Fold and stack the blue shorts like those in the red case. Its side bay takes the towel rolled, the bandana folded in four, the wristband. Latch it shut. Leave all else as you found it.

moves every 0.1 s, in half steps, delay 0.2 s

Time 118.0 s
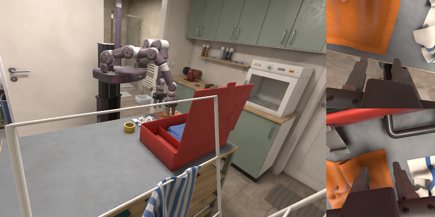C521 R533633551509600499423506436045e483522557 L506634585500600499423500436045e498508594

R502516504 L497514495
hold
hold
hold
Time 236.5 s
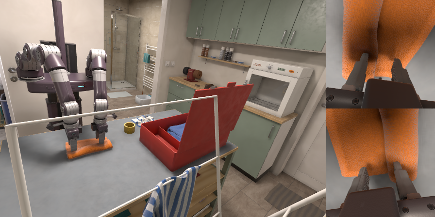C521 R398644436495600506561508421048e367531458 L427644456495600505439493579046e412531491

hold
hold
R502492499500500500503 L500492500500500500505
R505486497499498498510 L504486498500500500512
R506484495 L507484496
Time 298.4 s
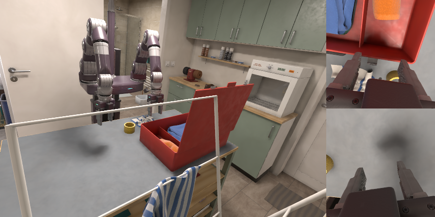C521 R434611455500600500447500415060e414494485 L501607492509599488421500438070e480495538

hold
L495496521501500502500
L490492538504500504496
L488488548507500505500
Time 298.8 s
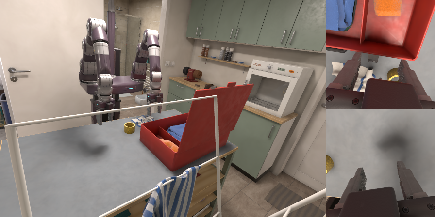C521 R434611455500600500447500415060e414494485 L501607493509599490421500438070e479495538

L487490554508500507500
L485492559508500507500
L486492561510500506495
L485492564511500508500
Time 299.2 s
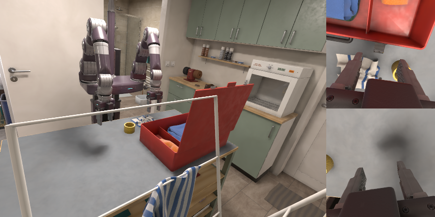C521 R434611455500600500447500415060e414494485 L499605502505600494421500438066e479491542

L482494567512500510500
L481496570512500510500
L483496569512500510500
L482498567513500509500
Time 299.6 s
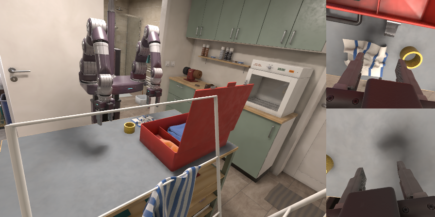C521 R434611455500600500447500415060e414494485 L496604515499600501421500438061e479488548

L481500565513500509500
L482502563513500509500
L484504562513500512500e513498504
L484506557512500510500e514500502
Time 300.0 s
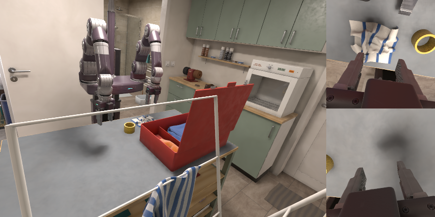C521 R434611455500600500447500415060e414494485 L492604529493599510421500438061e480486552

Re499500498 L485506550511500508500e513502498
L487506545510500506500
L488504538508500507500
L494502523
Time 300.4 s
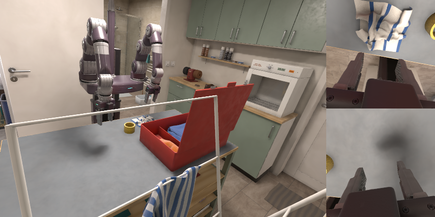C521 R434611455500600500447500415060e414494484 L489605541486597518421500438061e482485553

L498500510503500501500
hold
hold
hold
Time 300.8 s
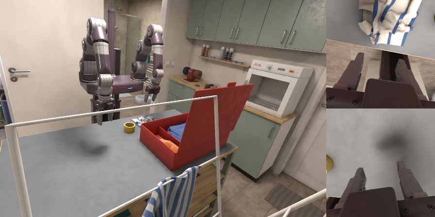C521 R434611455500600500447500415060e414494485 L488606546483596522421500438061e484486554

B495504500
B486510500
B476517500
B466523501
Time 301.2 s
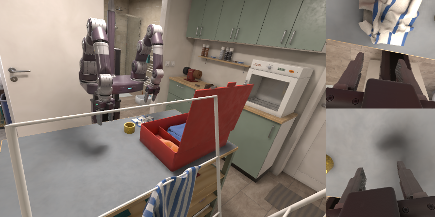C521 R435611455500600501447500415060e414494485 L488606547483596522421500438061e484486554

B458529501
B452533500
B449536500
B447537501
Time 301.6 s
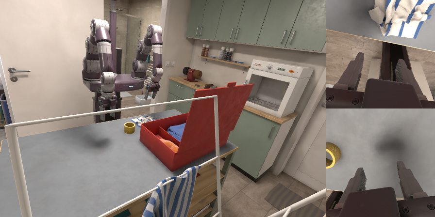C521 R434611472500600500447500415060e414493502 L487606564483596522421500438061e483485571

B446537501
B447536500
B451534500
B457530500
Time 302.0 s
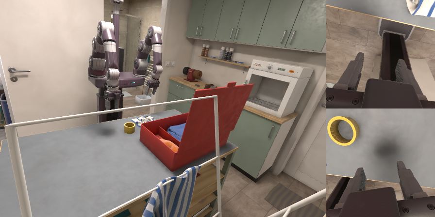C521 R433611499500600500447500415060e412494529 L486606591483596522421500438061e481486598

B464525501
B473519501
B482512500
B492506500
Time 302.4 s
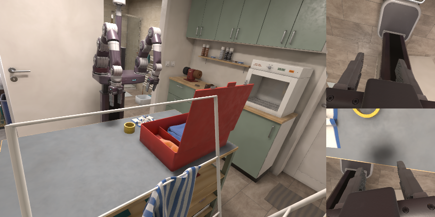C521 R431611523500600500447500415060e411494552 L485606615483596522421500438061e480486621

hold
L499500494
hold
hold
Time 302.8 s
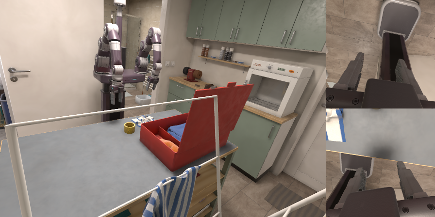C521 R431611529500600500447500415060e411494558 L484606620483596522422500438061e480486627

hold
hold
hold
hold
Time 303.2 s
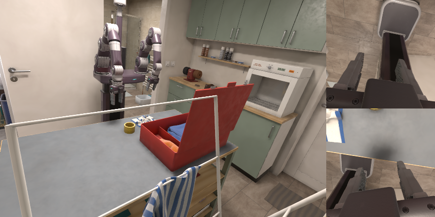C521 R431611528500600500447500415060e411494558 L484606620483596522422500438061e480486627

R504500504500494500500 L504500489497506499497
R507500510500488500497 L506500481497514499500
R509500513500484500500 L508502476495518498500
R511500512500482500500 L509502473495520498500
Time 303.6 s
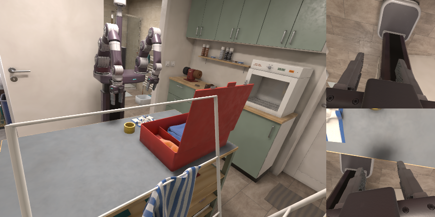C521 R432611528500600500448500414060e411494558 L485606619483596522421500439058e480486627

R513502512500482500500 L512504470495520498500
R513502512500480500496 L512504470495522498500
R513504513500480500500 L512506467493524499497
R513504513500478500500 L512506467493524499500
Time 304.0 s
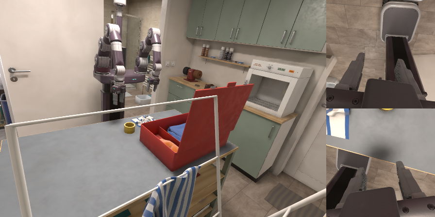C521 R434612531500600500460500408057e413494559 L487607613487597521413499451058e479487624

R514506515499478498500 L512506465492524497500
R514506515499476498495 L511508463492526497500
R516506514500476500500 L512510462492528497500
R519508515500474500500 L514510462492528497497
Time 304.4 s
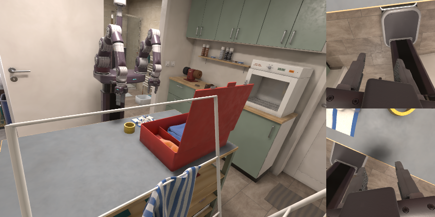C521 R438613533500600500475500403053e416495560 L490608605492598518405498468055e479489620

R517510516500474500500 L512510462492528497500
R517510516500474500496 L511512463492530497500
R516508514500474500500 L511512463492530497500
R516508514500476500500 L511512463493530499497
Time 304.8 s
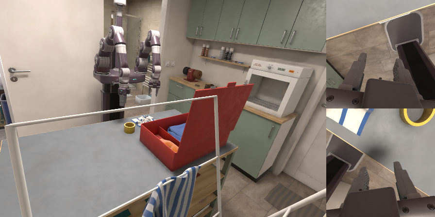C521 R441615536500600500494500400048e419496561 L492611596497599514401498488052e479492616

R517512516500476500500 L511514463493532499500
R519514515500476500500 L511514463493532499500
R518514513499476498500 L510516466494532501500
R516514514499478498496 L508516467495532503500
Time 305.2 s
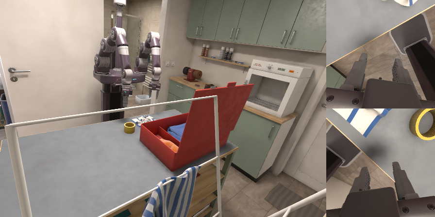C521 R445618539499600500512500401044e422498562 L495614588500600510401499512049e480495612

R516518514500478500500 L508518467496532502500
R515518512500478500500 L506518468496532500497
R515518512500480500500 L505520470496532500497
R515518512500480500500 L504520473496530502500
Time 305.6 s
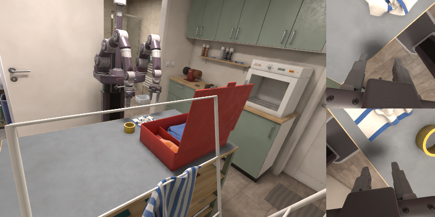C521 R449621541499600500529500404040e426501562 L497618580501600507406499535049e481500608

R514518511499480498500 L505520475496528502500
R514518511499482498497 L505520475495528503500
R513518512500482500500 L504520476496526502500
R512516510500482500500 L503518479496524502500
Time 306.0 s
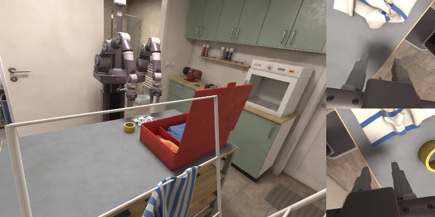C521 R453626543500600500544500410040e430505562 L498622574501600504417499556046e482505604

R509516509500484500500 L502518481496524500500
R509516509500486500500 L503518483496522500500
R509514509500486500500 L502516486498520501500
R508512507500488500500 L502514486498516501500
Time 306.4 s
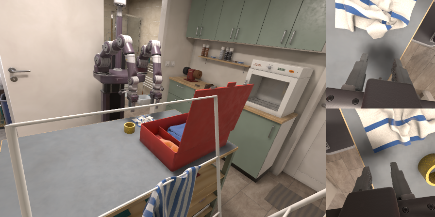C521 R456630545499600500555500417037e433509563 L499627569501600501429499570046e483510601

R504508504 L501508493498510501500
hold
hold
hold
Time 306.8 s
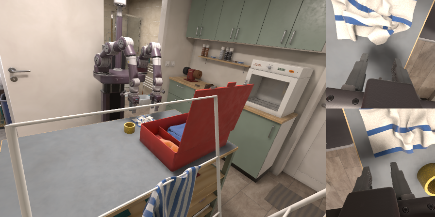C521 R457633546499600500562500421037e435511563 L499630566500600500438500579046e484513599

L498498501
hold
R498498501 L497498499
hold
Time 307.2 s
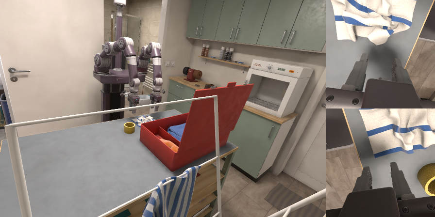C521 R457633546499600500561500421037e435511563 L499630566500600500438500579046e484513599

hold
R498498501
hold
R498500501499500498497 L498500501
R499506503 L496506497498500501500
R501514502 L493512495496500502500
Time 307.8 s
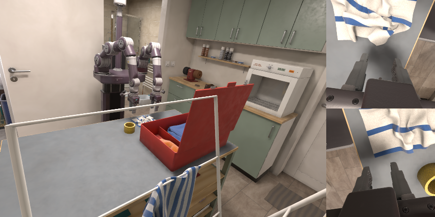C521 R457633546499600500561500421037e435511563 L499630566500600500438500579046e484513599

R502520504 L494518492496500504500
R502522504500500500496 L493522490496500504503
R504524503 L494526492496500504500
R502526504 L495528494496500506500
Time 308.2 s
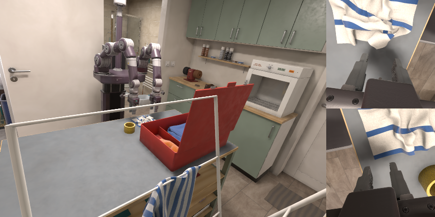C521 R458636546500600500561500421034e436514562 L498633564498600498438500579046e484516598

R501526502 L496530496495500507500
R501528502500500500497 L496530497494500505503
R501528502 L499530498494500505500
R499528503 L498530501
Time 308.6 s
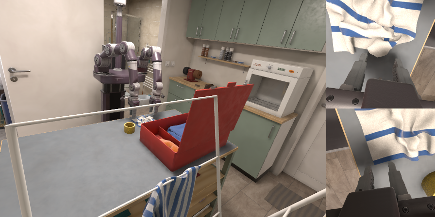C521 R458642547500600500561500421030e438519561 L497639563494600496438499579049e486521596

R499526503 L502528504496500502500
R501522502 L504526504496500502500
R499520503 L507522505497500504500
R498516501 L505520506
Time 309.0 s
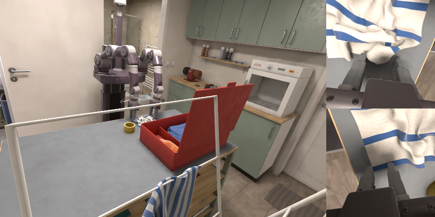C521 R459648547499600500561500421027e440524560 L497646562491599493438500579052e488527595

R500508500 L503512505498500501500
R498502501
hold
L498498501
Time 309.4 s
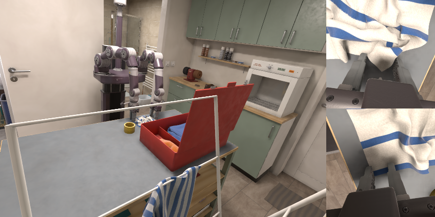C521 R459651547500600500561500421027e441527560 L499651563489599492438500579052e491531595

hold
L498498501500500500494
hold
hold
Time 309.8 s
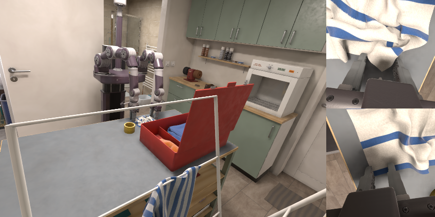C521 R459651547500600500561500421027e441527559 L499651563489599491438500579051e491531595

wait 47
L498498501500500500492
hold
hold
hold
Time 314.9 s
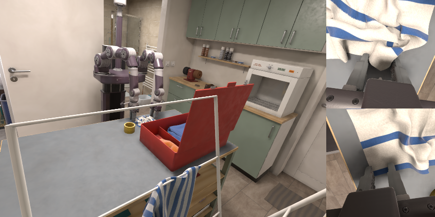C521 R459651547500600500561500421027e441527559 L499650563489599492438500579038e491531595

R498502501500500500496 L498498501500500500494
hold
hold
hold
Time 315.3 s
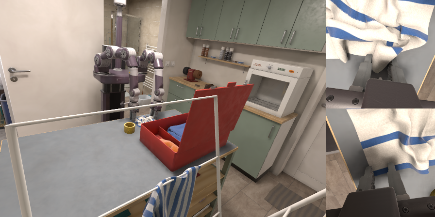C521 R459651547500600500561500421024e441527559 L499650563489599492438500579032e491531595

R498502501500500500496 L501500502500500500493
hold
L498498501
hold
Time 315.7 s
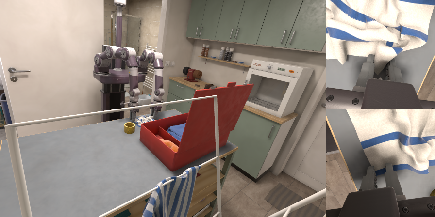C521 R459651547500600500561500421020e441527559 L499650563489599492438500579025e491531595

R498502501500500500495 L498498501499500498494
hold
hold
hold
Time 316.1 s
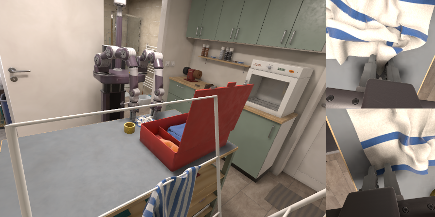C521 R459651547500600500561500421016e441527559 L499650563489599491438500579019e491531595

R498502501500500500496 L498498501500500500493
hold
hold
hold
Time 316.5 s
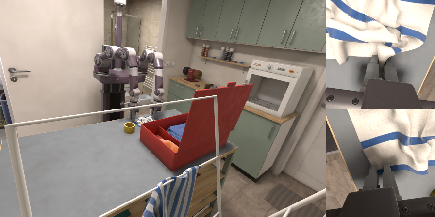C521 R459651547500600500562500421012e441527559 L499650563489599491438500579012e491531595

R498502501500500500494 L500500500500500500494
R498502501500500500494 L500500500500500500494
R498502501500500500495
hold
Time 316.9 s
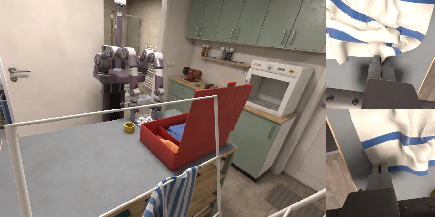C521 R459651547500600500562500421003e441527559 L499651563489599491438500579006e491531595

hold
L499498503500500500490
hold
L498498501
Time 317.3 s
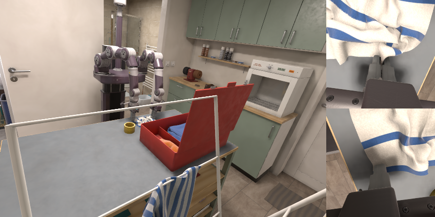C521 R459651547500600500562501421000e441527559 L499651563489599491438500579005e491531595

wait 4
R498496501 L499492503
R500486500 L499482503502500499500
R500476500 L497476504
R500472500 L496474506501500497500
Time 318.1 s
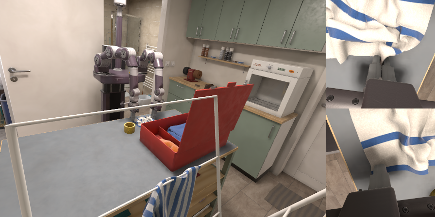C521 R459651547500600501562501421000e441527559 L499650563489599492438500579005e491530595

R499472498 L496474506503500496500
R499474498 L498472505
R499480498 L497480504
R500490500 L499490503502500499500
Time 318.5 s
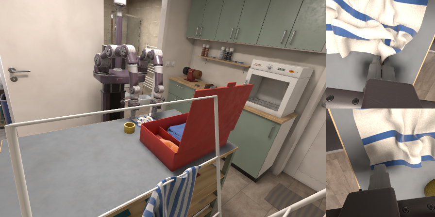C521 R459645546500600500562500421000e440523560 L499644564491599493438500579005e489526596

hold
hold
hold
R499502503500500500510
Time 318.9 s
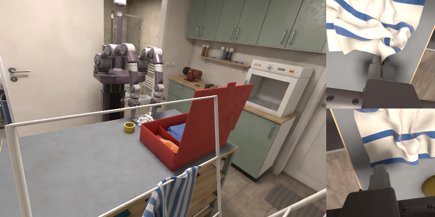C521 R459644546500600500562501421000e439521560 L499642564492599494438500578005e489523597

R499508503500500500521
R499512503
R497512504499500498510
R498510505
R500510504
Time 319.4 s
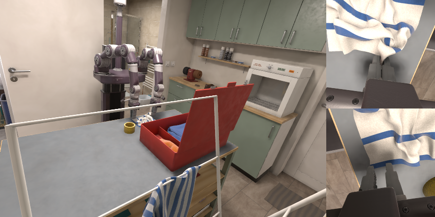C521 R459645546500600501562501421021e440522560 L499642564492599494438500578005e489523597

R499508503
R498508501
R498510501 L498498501
R500512500
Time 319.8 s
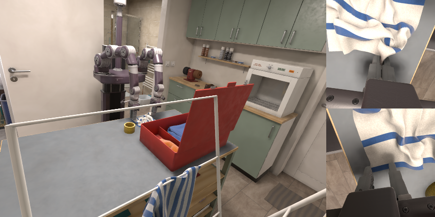C521 R459648547500600500562500421031e440524560 L499642564492599494438500578005e489523597

R500512500
R498510501
R498510501
R498508501
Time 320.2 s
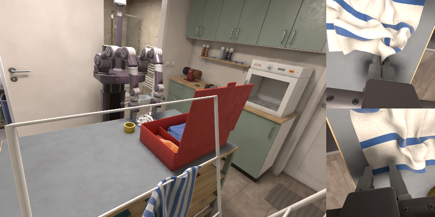C521 R459651547500600500562500421031e441527560 L499642564492599494438500578005e489523597

hold
hold
R499498503498500501503
R499490503498500501515
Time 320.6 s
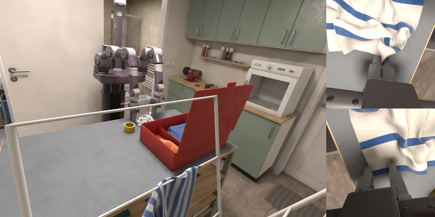C521 R459651547500600500562500421031e441528559 L498642564492599494438500578005e489523596

R498488505
R497492508498500496500
R497498508496500497500
R497500504
